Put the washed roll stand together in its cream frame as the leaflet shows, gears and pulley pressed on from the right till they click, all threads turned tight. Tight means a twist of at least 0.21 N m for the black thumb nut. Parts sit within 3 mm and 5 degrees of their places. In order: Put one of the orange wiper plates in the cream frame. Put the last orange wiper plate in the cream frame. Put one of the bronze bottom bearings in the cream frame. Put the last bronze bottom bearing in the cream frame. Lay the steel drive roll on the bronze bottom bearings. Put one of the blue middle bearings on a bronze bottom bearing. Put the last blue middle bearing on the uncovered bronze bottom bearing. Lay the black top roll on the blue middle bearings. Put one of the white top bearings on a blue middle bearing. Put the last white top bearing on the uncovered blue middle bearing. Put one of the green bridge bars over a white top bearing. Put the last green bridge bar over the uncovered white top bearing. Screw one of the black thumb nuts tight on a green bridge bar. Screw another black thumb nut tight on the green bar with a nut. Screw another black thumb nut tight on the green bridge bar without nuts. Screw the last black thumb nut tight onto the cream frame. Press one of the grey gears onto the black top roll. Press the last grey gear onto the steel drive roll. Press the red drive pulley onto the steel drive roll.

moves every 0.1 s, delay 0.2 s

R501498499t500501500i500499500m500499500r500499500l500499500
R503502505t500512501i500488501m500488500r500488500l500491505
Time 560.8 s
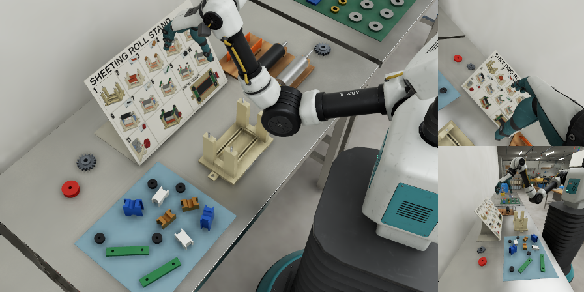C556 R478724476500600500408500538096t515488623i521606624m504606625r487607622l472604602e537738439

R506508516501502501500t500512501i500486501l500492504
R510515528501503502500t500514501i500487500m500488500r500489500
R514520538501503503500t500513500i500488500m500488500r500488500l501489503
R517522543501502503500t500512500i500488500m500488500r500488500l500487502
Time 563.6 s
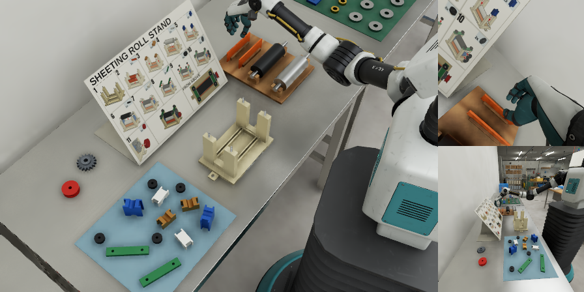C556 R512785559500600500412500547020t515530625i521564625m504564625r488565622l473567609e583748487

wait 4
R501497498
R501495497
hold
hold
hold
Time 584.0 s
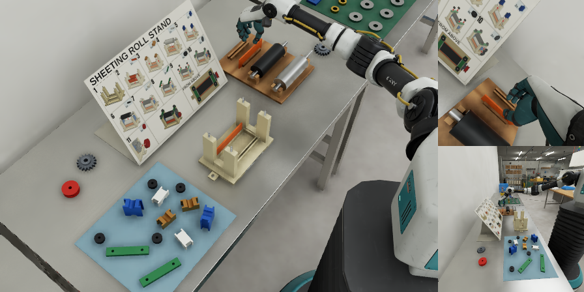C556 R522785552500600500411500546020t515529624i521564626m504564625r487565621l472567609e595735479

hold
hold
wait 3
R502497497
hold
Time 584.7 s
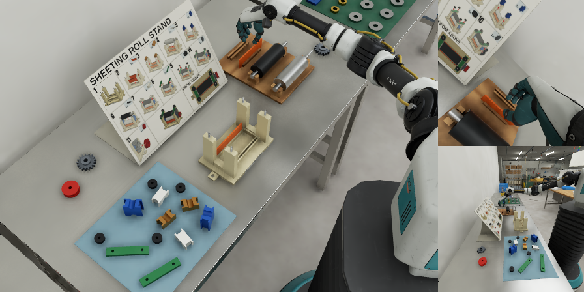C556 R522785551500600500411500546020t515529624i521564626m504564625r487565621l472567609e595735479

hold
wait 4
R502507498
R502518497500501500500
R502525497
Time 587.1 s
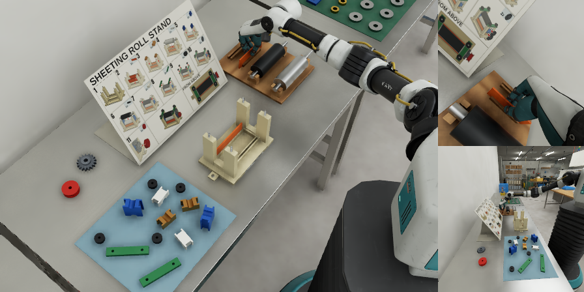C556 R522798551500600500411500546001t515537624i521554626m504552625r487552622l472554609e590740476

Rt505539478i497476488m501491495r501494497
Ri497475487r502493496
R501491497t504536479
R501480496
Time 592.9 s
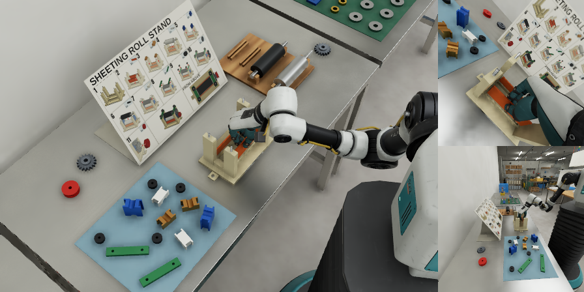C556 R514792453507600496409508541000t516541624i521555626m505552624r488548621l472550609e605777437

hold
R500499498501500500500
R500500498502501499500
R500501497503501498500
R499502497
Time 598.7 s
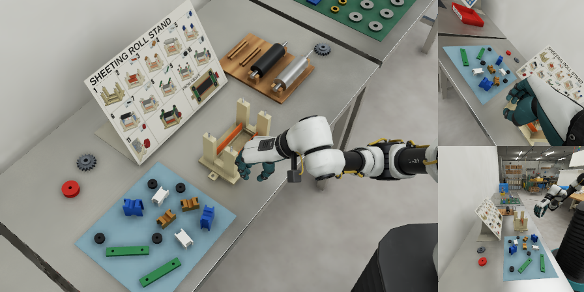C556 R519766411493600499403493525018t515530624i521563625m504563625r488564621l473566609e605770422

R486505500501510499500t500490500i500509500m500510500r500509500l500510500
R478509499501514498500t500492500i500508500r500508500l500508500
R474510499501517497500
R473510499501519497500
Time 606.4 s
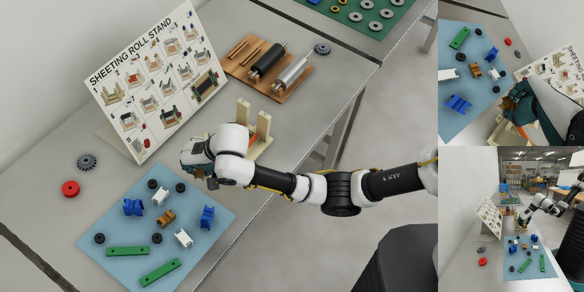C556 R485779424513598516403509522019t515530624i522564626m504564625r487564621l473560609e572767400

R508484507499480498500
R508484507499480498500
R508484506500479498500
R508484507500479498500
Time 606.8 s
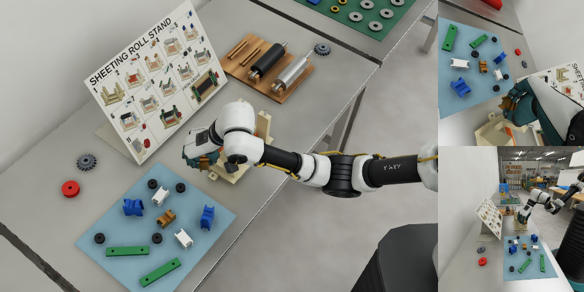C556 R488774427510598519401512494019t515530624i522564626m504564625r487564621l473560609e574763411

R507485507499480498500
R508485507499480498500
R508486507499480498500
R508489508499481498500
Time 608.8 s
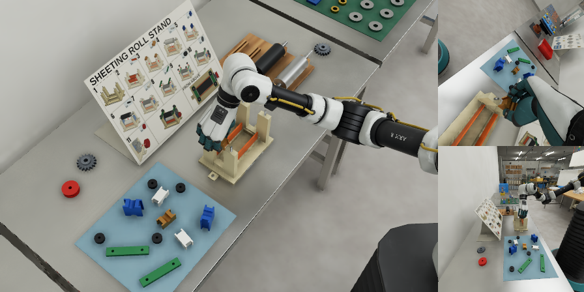C556 R498771440500598522444518419019t515530624i521564626m504564625r487564621l473560609e582748437

hold
hold
R501500499499502500500
R501503499498503501500
R501504500498503501500
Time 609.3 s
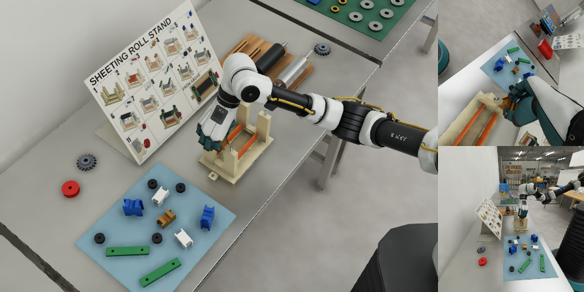C556 R498771440501598522443518420019t515530624i520564626m504564625r487564621l473560609e582748437

R501502500t501524492
R502500500
R503499501
R503499501499500501500
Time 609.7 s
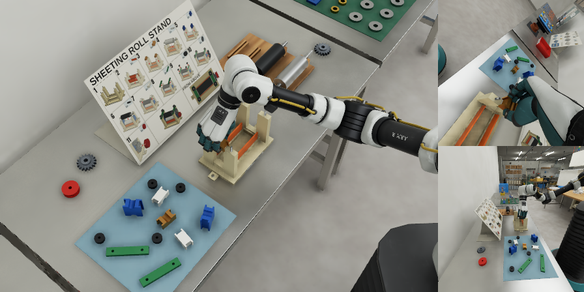C556 R498774441500598520441516421019t515529624i520563625m504564625r487564621l473560609e583748437

R503500501497500503500
R503501501495500505500
R503501501493500506500
R502501501493500506500
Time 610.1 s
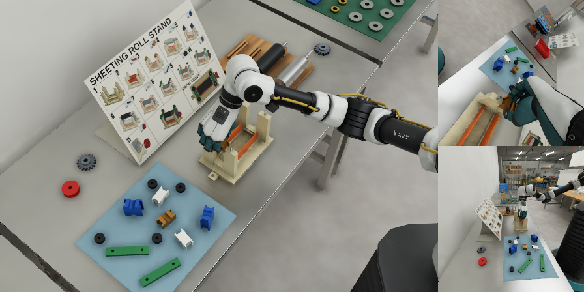C556 R499774441497599516441511420019t515529624i520563625m504564625r487564621l473560609e587746441

R502500501493500506500
R501499500495500504500
hold
hold
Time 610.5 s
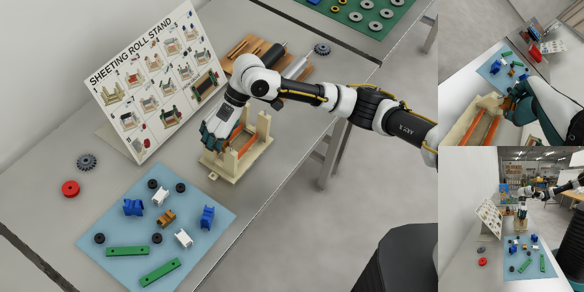C556 R499776442490599507440499420019t515529624i520563625m504564625r487564621l473560609e592743445

hold
R501508499
R501519499
R501528499
R501529499
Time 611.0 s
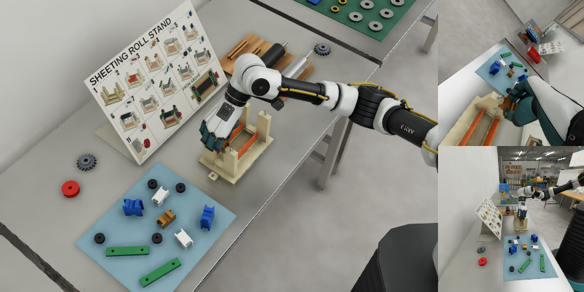C556 R499778441490599506440499420019t515529624i520563625m504564625r487564621l473560609e593745444

R501527499
R501524499
R501518499
R501513499t501519494i500486495m500497499r500499500
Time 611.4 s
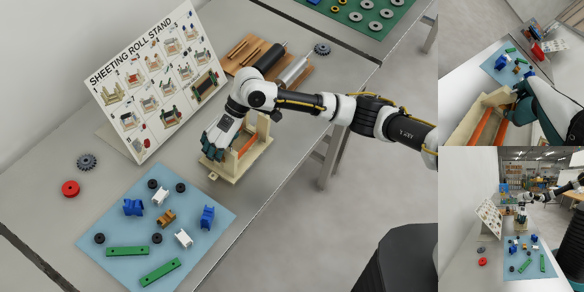C556 R499790441490599506440499420019t515529624i520563625m504564625r487564621l473560609e593750441

R501506499t500506499i500495499m500499500
Rt500499500i500501500m500501500r500501500l500501500
Rt500497500i500503500m500503500r500503500l500504500
Rt500496500i500505500m500505500r500505500l500506500
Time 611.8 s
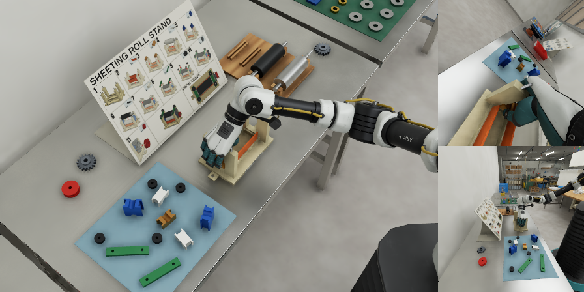C556 R499795441490599506440499420021t514528625i521564626m504564625r487564622l473560609e593751439

Rt500495500i500505500m500505500r500505500l500509500
Rt500497500m500503500l500508500
Rt501499500
R501497499t501501500
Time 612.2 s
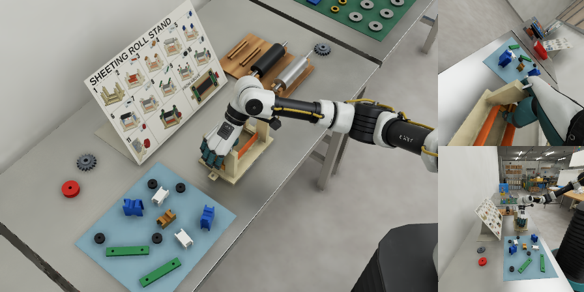C556 R499795441490599506440499420031t514523625i521569626m504570625r487569622l473568609e593751439

R501487499l500501500
R501475499
R501461499
R501454499
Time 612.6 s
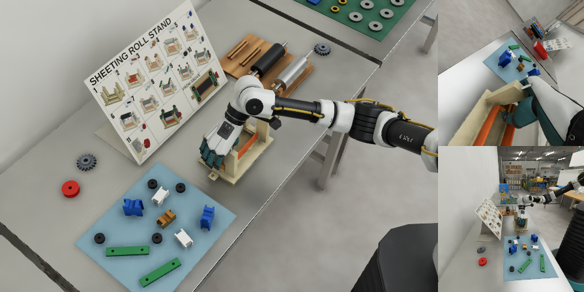C556 R499793441490599506440499420031t515524625i521570626m504570625r487570622l473572609e593750441

R501450499
R501453499
R501460499
R501470499
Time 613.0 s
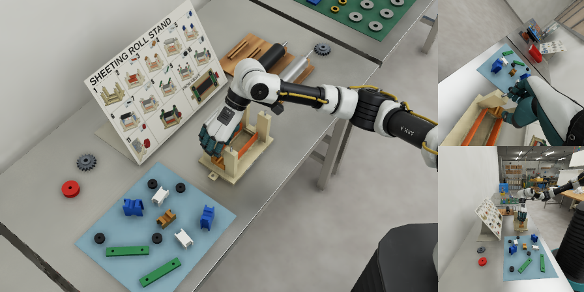C556 R499775441490599506440499420031t515524625i521570626m504570625r487570622l472572609e593742446

R501483499
R500493498
hold
hold
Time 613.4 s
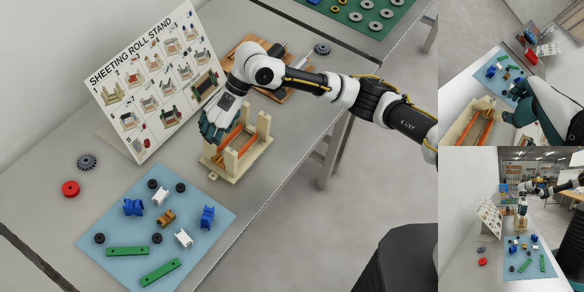C556 R499765441490599506440499420031t515524625i521570626m504570625r487570622l472572609e592738447

hold
R497500495500505500500t500497500i500503500m500503500r500503500l500503500
R493502491500510500500
R489504485500515500500
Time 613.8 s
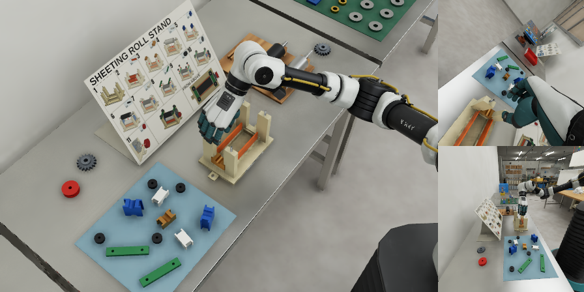C556 R499765441490599506440499420031t515524625i521570626m504570625r487570622l472572609e591739447

R486506483501518500500
R485507481501520500500
R484506481500520500500
R484506481500520500500
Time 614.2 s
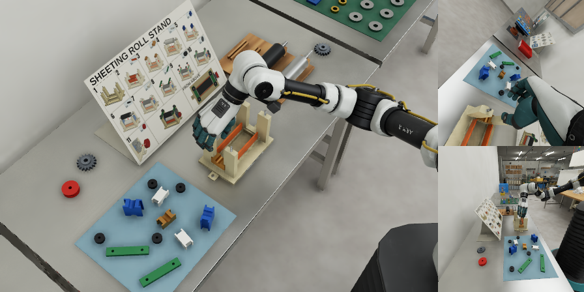C556 R494768436492599508424499435037t515521625i521573626m504573625r487573622l472575609e589747440

R484506481501521500500
R485507482501520500500
R485506482501520500500
R484506482501520500500
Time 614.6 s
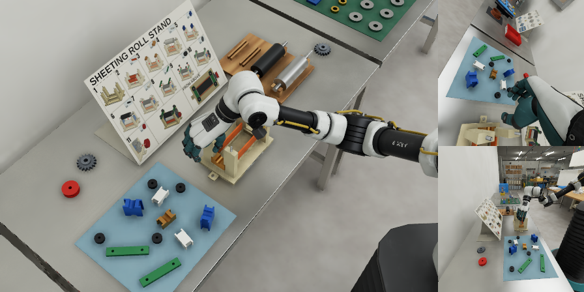C556 R487771429495599510409500460037t515521625i521573626m504573625r487573622l472575609e582758426

R484507481501521500500
R484507481501521500500
R485507481501520500500
R484506482501520500500
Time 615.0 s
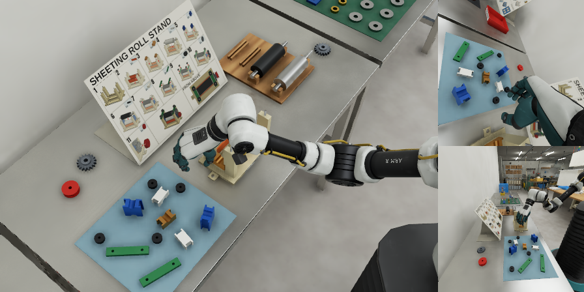C556 R481774421498599511401500487037t515521625i521573626m504573625r487573622l472575609e574764408

R484507482501520500500
R484507482501521500500
R484507482501521500500
R485506482501520500500
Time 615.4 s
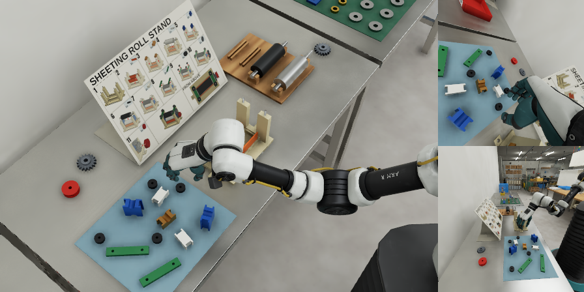C556 R474778414502599511401500516037t515521625i521573626m504573625r487573622l472575609e567765392

R485506482501520500500
R484506482500520501500
R484507482500520500500
R485507483501520500500
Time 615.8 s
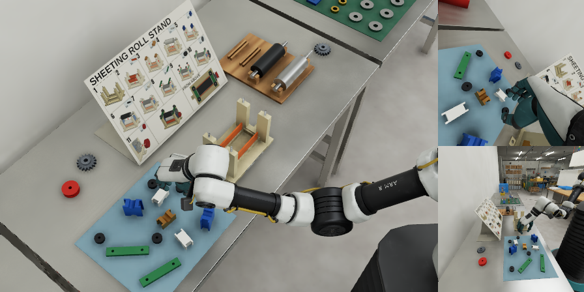C556 R468781407505599511410500543037t515521625i521573626m504573625r487573622l472575609e560761379

R486509483501519500500
R490513487500514500500
R494516491500509500500
R498511496
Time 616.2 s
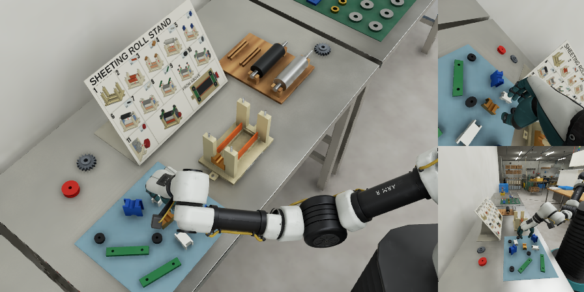C556 R462785401508599509425500566037t515521625i521573626m504573625r487573622l472575609e554754372

hold
R501498499500500501500
hold
hold
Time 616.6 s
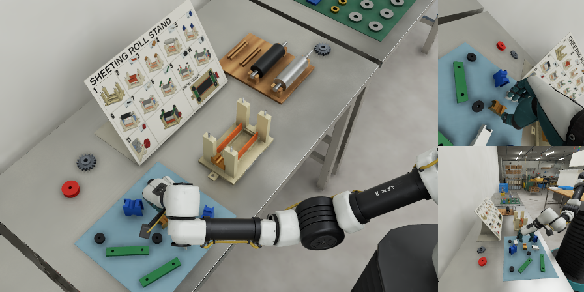C556 R461789399509599509428500570037t515521625i521573626m504573625r487573622l472575609e554753371

hold
hold
R501509500500501500500
R500520500
R501527500501501500500
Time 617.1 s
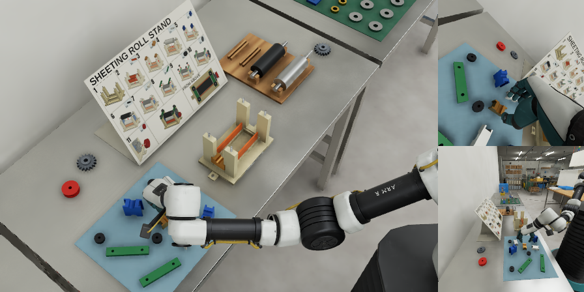C556 R461790399508599509428500570037t515521625i521573626m504573625r487573622l472575609e554753371

R501526499
R501521499
R501515499
R501507500
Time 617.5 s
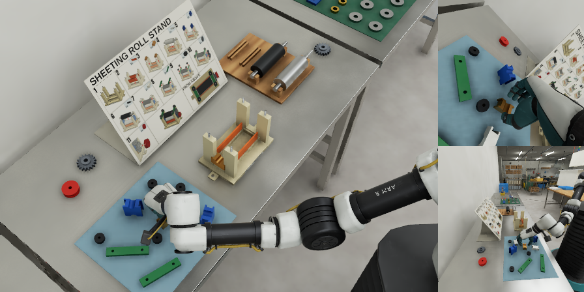C556 R461801399509599509429500571037t515521625i521573626m504573625r487573622l472575609e554754371

hold
hold
Rt500507500i500494500m500495500r500495500l500495500
hold
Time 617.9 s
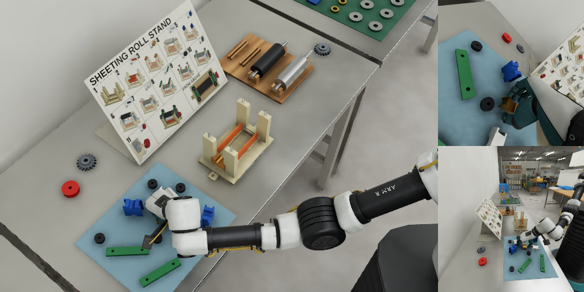C556 R460804399509599509429499571037t515521625i521573626m504573625r487573622l472575609e554754372

Rt500506500i500494500m500495500r500495500l500495500
Rt500505500i500494500m500495500r500495500l500495500
Rt500505500i500494500m500495500r500495500l500495500
Rt500500499m500495500r500495500l500495500
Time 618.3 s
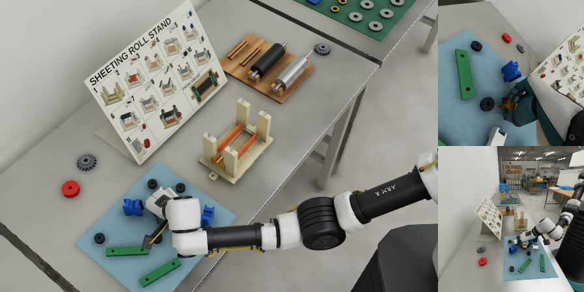C556 R460804399509599509429499571024t515528625i521566626m504567625r487567622l472569609e554754372

Rt500506498i500495498m500499499r500498500l500493500
Rt501516495i500491497m500497498r501498499l500495500
Rt502526492i500488496m500496498r501497499
Rt503528490i500486495m500494498
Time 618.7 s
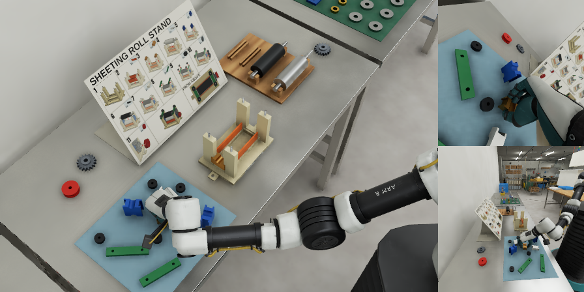C556 R460804399509599509429500571021t515528624i521563626m504564625r487564622l472561609e554754372

R501498499
Ri499485495
Rt501526491
hold
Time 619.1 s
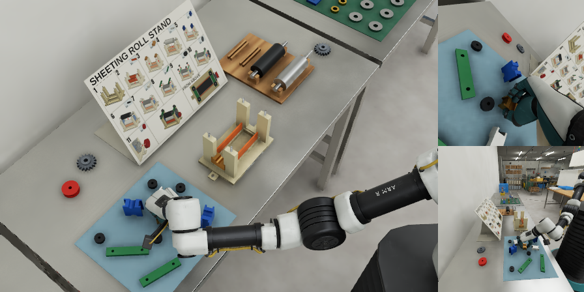C556 R461804399508599509429499571019t516530624i521564626m504564625r488564622l472560609e554754372

hold
R501487499
R501476499
R500468499
R501467499
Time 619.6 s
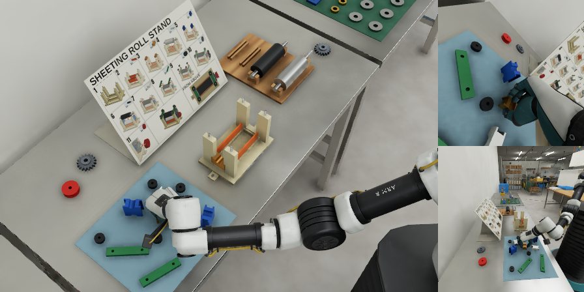C556 R460800399508599509429500571019t516530624i521564626m504564625r488564622l472560609e554754371

R501459499
R501450499
R500444499
R501445499
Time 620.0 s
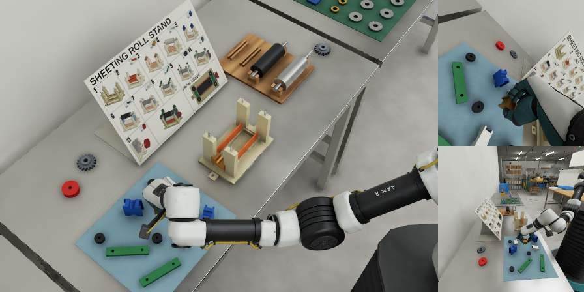C556 R460785399508599509429499571019t516530624i521564626m504564625r488564622l472560609e553752371

R501453499
R501464499
R501479498
hold
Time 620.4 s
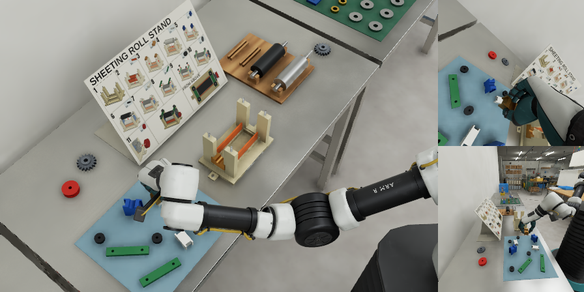C556 R460767399508599509429499571019t516530624i521564626m504564625r488564622l472560609e549747371

R502497499
hold
hold
R501498499t500525491r500496499 B497498496
B488493484
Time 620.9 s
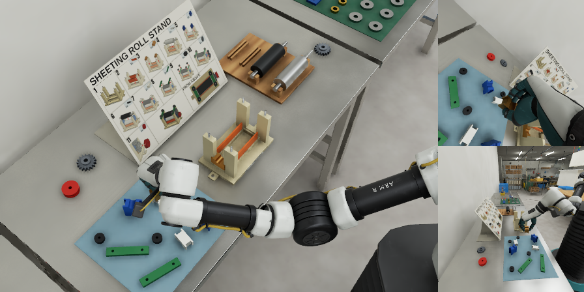C556 R461765399509599509429500571019t516530624i521564626m504564625r488564622l472560609e548746370

B477487470
B468483459
B465481455
B468483458
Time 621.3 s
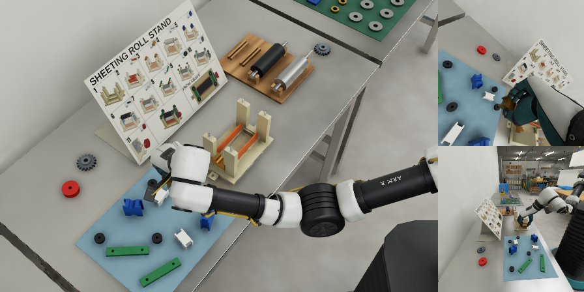C556 R474765417509599509435499576019t516530624i521564626m504564625r487563622l472560609e560747381

B477488469
B490494486
hold
hold
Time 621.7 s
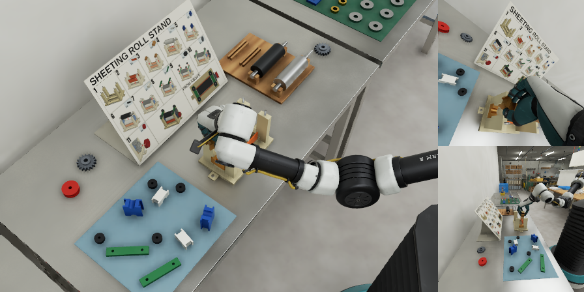C556 R495764437509599507442499582019t516530624i521564626m504564625r487564622l472560609e574746393

hold
hold
hold
hold
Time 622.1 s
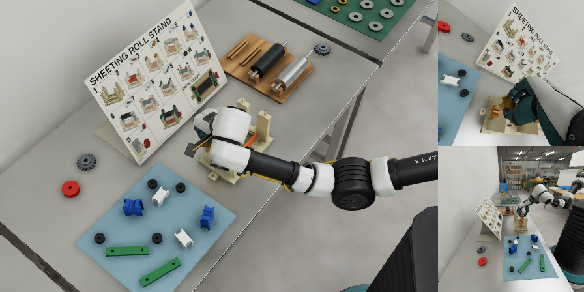C556 R492765436510599508442500582019t516530624i521564626m504564625r487564622l472560609e574746393

hold
hold
hold
hold
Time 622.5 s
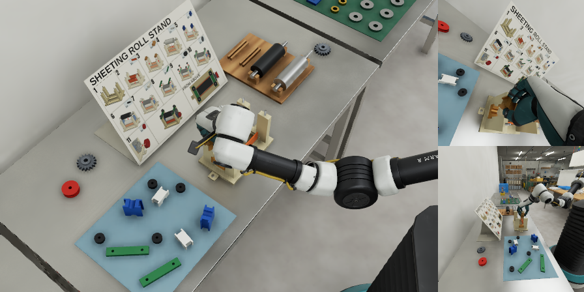C556 R493765436510599508442500582019t516530624i521564626m504564625r487564622l472560609e574746393

R504497502500495501500
R507498505500490501500t499524491m501494498r500495498
R510498509500486501500
R512498511500483502500
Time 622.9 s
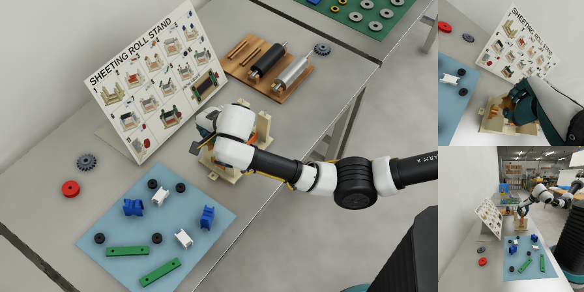C556 R493765437509599508437499578019t516530624i521564626m504564625r487563622l472560609e576748394

R513498512500481502500
R513498512500480502500
R513498512501480502500
R513498512500481502500
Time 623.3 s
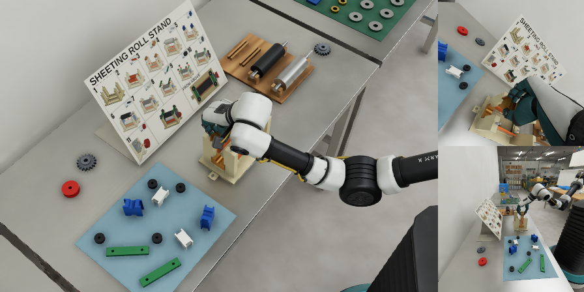C556 R498765442504599510420498559019t516530624i521564626m504564625r487563622l472560609e582755401

R513498512500481502500
R512498512500480503500
R513498512500480503500
R513498512500480502500
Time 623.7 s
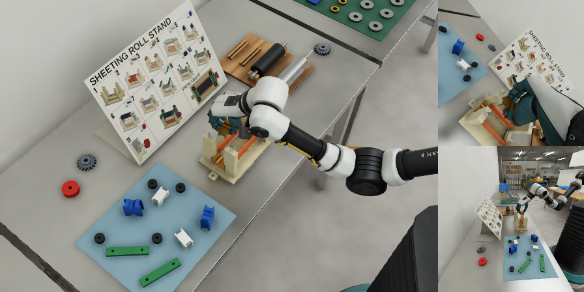C556 R502765448498599510407495535019t516530624i521564626m504564625r487563622l472560609e589759411

R513498512500481502500
R513498512500480502500
R513498512500480502500
R513498513500480502500
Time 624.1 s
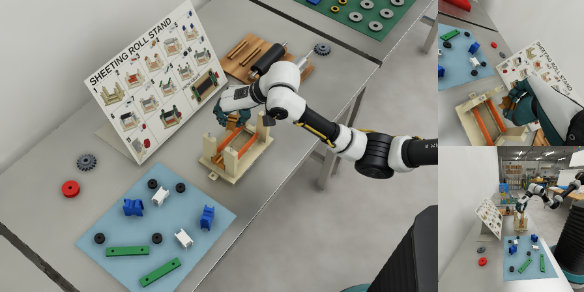C556 R507766453493599510401492508019t516530624i521564626m504564625r487563621l472560609e598760424

R512498512500481502500
R512498513500481502500
R513498512500480502500
R513498513499480502500
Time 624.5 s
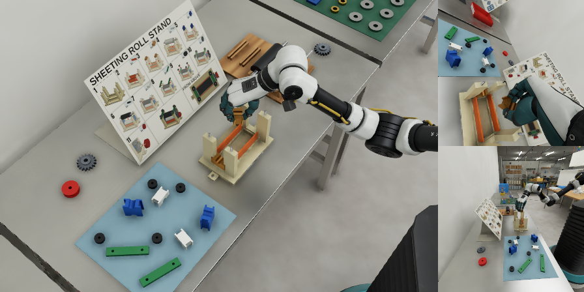C556 R511766458488599507403489480019t516530624i521564626m504564625r487563621l472560609e607757438

R513498513499481503500
R512498513500481503500
R513498512500481502500
R512497512500480502500
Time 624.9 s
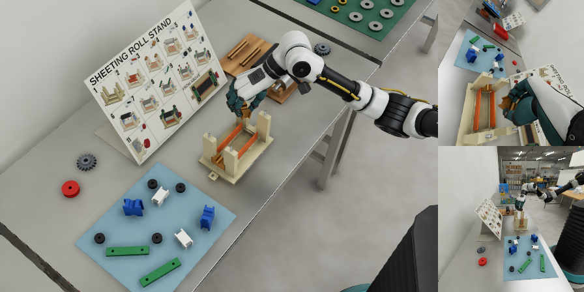C556 R516766464483599503412486455019t516530624i521564626m504564625r487563621l472560609e613750448

R512498513500480502500
R512499513500480502500
R512500512500482502500
R511502510500483502500
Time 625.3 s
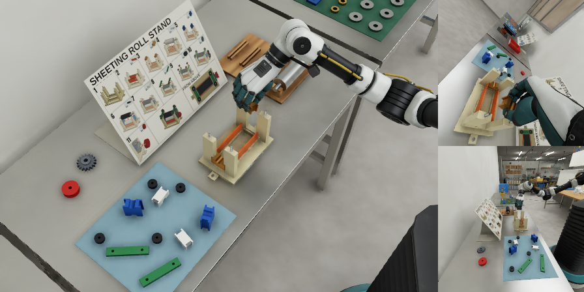C556 R520767469480598498428484432019t516530624i521564626m504564625r487563621l472560609e612744452

R509508507500487501500
R506512504500491501500
R504509501
R502502499
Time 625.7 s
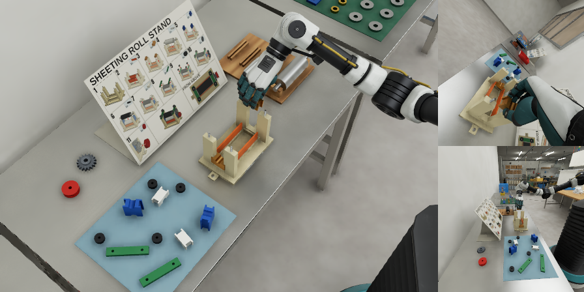C556 R523770473479598493443482420019t516530624i521564626m504564625r487563621l472560609e608740452

hold
R501498498501500500500
hold
R501497499
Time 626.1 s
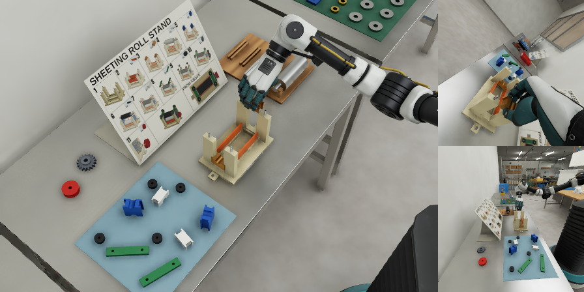C556 R523772473479598494444483419019t516530624i521564626m504564625r487563621l472560609e608741452

hold
hold
hold
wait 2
R502498498
